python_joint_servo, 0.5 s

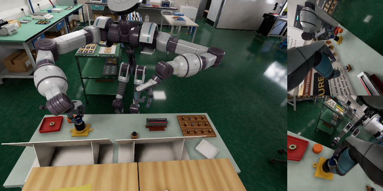R joints 115 21 -102 70 118 -106 -139, 726 -89 123, -2 0 -100, -99 -14 2, 39, tips 22 26 153, 30 86 155, 6 86 154. L joints 87 83 -64 133 78 -46 -28, 581 285 212, 41 13 -90, -32 95 -1, 23, tips 22 -28 154, 22 -88 155, 9 -54 92. Torso joints 450. Camera 1249 416 826, -77 -15 -62, -24 97 7
right.servo_j([2.008, 0.369, -1.787, 1.219, 2.065, -1.858, -2.420])
right.gripper.move(0.039)
right.move_thumb(0.022, 0.026, 0.153)
right.move_index(0.030, 0.086, 0.155)
right.move_middle(0.006, 0.086, 0.154)
left.servo_j([1.511, 1.449, -1.109, 2.320, 1.369, -0.807, -0.491])
left.gripper.move(0.023)
left.move_thumb(0.022, -0.028, 0.154)
left.move_index(0.022, -0.088, 0.155)
left.move_middle(0.009, -0.054, 0.092)
torso.move(0.450)

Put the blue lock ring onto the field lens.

right.servo_j([1.992, 0.366, -1.789, 1.214, 2.045, -1.844, -2.424])
right.gripper.move(0.025)
right.move_thumb(0.024, 0.049, 0.148)
right.move_index(0.029, 0.071, 0.151)
right.move_middle(0.006, 0.078, 0.152)
left.move_middle(0.009, -0.054, 0.093)
